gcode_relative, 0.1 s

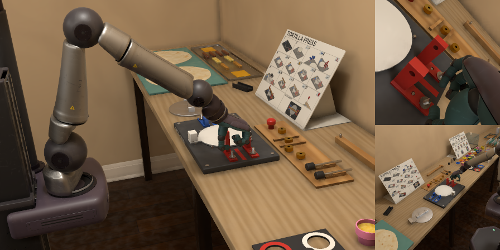R 547 -9 54, 0 0 -100, 98 18 0, 18, tips 17 24 106, 17 70 107, 6 43 74, -10 40 66, -21 39 60. Base. Camera 119 -1224 682, 21 90 -39, 96 -26 -7

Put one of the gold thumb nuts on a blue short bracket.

G91 G1 X13.1 Y0.3 Z4.2 A0.0 B0.0 C0.0 S18.3
